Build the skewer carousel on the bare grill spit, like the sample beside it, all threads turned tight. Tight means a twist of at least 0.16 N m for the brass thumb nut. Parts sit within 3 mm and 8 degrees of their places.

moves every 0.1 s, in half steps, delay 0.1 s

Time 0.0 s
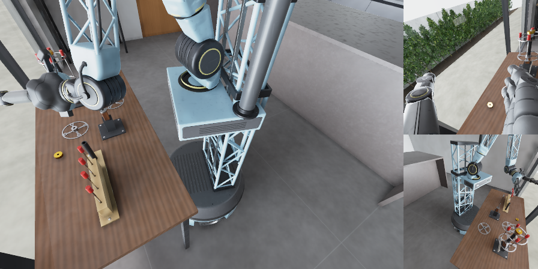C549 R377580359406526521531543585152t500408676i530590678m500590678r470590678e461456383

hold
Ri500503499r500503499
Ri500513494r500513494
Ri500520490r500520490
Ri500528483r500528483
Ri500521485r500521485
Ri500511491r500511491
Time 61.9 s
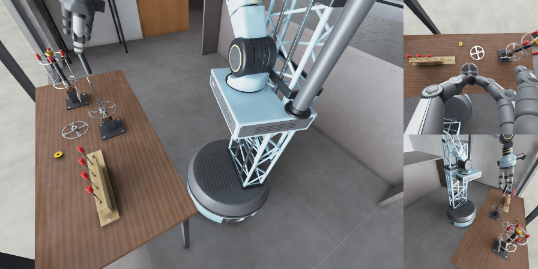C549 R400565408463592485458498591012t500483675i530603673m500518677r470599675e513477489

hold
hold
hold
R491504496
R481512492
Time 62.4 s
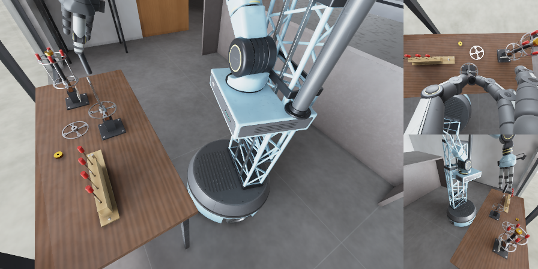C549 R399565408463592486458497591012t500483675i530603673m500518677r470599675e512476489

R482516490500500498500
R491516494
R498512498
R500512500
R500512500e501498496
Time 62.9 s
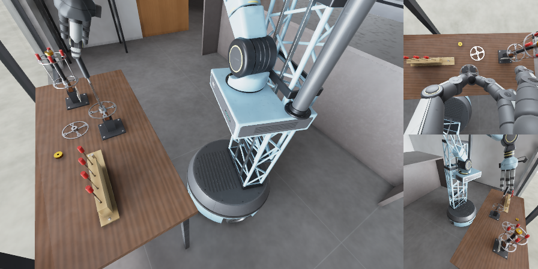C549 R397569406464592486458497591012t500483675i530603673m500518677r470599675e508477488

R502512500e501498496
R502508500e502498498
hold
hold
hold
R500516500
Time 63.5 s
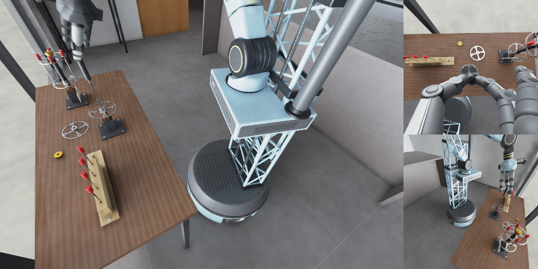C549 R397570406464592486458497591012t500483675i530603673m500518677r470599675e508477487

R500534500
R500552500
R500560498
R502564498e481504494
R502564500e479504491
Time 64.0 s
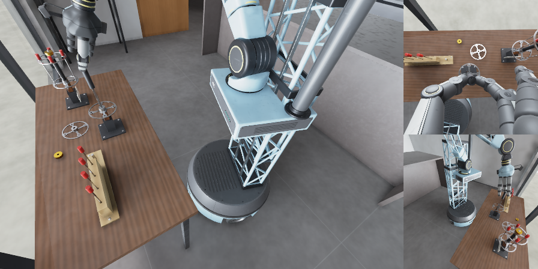C549 R397581406464592486458497591012t500483675i530603673m500518677r470599675e505479487

R502564498e477504493
R502564500e475508495
R502564500e473508492
R502560500e475508493
R502546498e479506493
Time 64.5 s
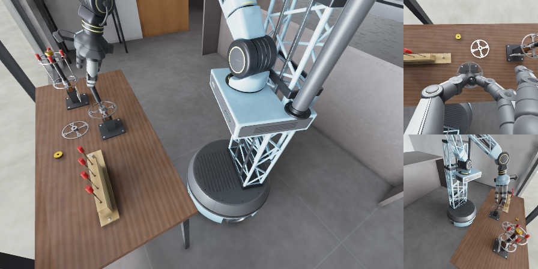C549 R397599407464592486458497591012t500483675i530603673m500518677r470599675e497481485

R502534498e485504495
R502522500e489502496
R500518500e493502496
Re497500497
R502504500
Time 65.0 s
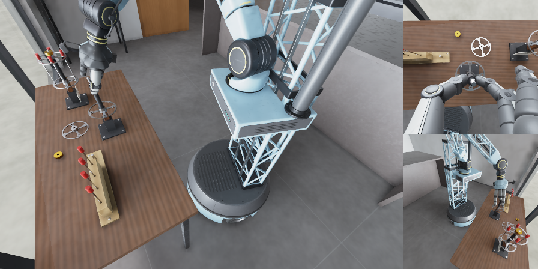C549 R397605406463592486458497591012t500483675i530603673m500518677r470599675e494482484

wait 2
Rt500512495m500480492
Rt500501500m500499500
Rt500499500m500500501
R500502500m500500499
Rt500499499m500499499
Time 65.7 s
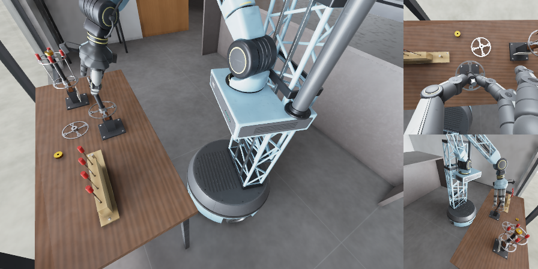C549 R397605406463592486459497591016t500482675i530603673m500521678r470599675e494482484

Rt500499500m500500499
Rt500495500i500501499m500504500r500502499
Rt500491500i500511493m500507500r500513492
Rt500492501i500514491r500519488
Ri500514490m500503501r500518487
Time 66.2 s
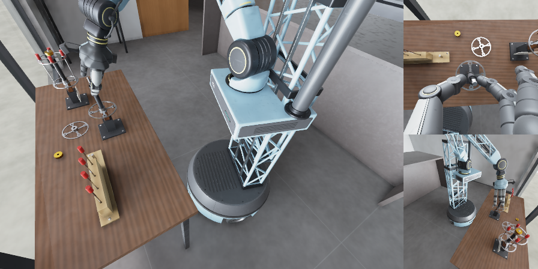C549 R397605406463592486458497591023t500477675i530605672m500524677r470603673e494482484

R502492502t500495501i500509493m500502501r500512491
R505474503t500493501i500508493m500505501r500508493
R511454506t500494500i500509492m500504500
R515438505i500505496r500502498
R502440498500504498500i500505496r500504496
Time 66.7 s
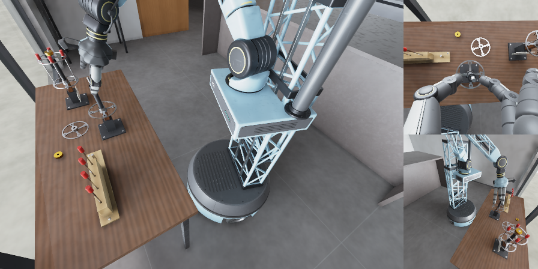C549 R399599407463592486459497591040t500468676i530621660m500531678r470621660e500479485

R476452480501510496500
R446476464502516492500e442510473
R432504457502520490500r500505496e403542483
R425524457502522490500i500502498e385568492
R421538460502522490500r500503497e386566478
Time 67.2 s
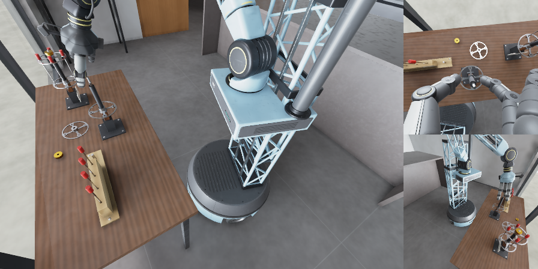C549 R389592401467594491470498595042t500466676i530623659m500531678r470623658e485486482

R419544460502522490500
R417556466502522490500
R417568476502522492500i500503497
R424580492499522494500e423550451
R434588502499518494500e435550459
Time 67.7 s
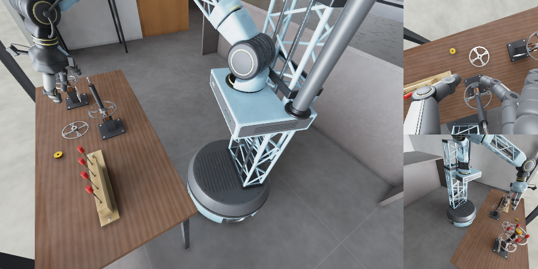C549 R369605393475597498488499599042t500466676i530623659m500531678r470625657e460500470

R447592517501514496500e445554478
R457598530500512498500
R467600538500508500500
R475602540500506500500
R483600533
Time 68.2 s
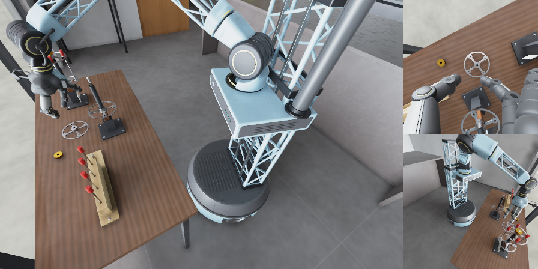C549 R357630398480598500499500600042t500466676i530622659m500531678r470625656e448516468

R489594524
R493574513
R497552505500502500500
R498526502
hold
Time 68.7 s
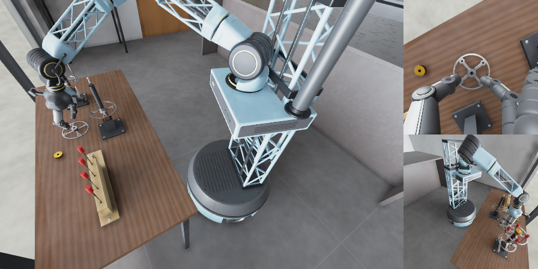C549 R354649402480598500501500600042t500466676i530622659m500531678r470625656e444525468

hold
hold
hold
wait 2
R498512502
R495526503
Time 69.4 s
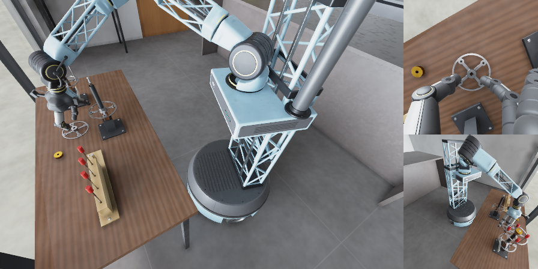C549 R354649403480598500501500600042t500466676i530622659m500531678r470625656e443526468

R495540503
R496544501
R500538500
R500528500500498502500
R500512500
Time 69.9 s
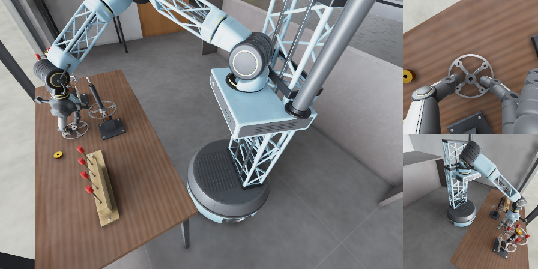C549 R353659403480598500501500600042t500466676i530622659m500531678r470625656e441531468

hold
hold
Rt500503500i500502498m500497500
Rt500504500m500496500
hold
Rt500504500m500496500
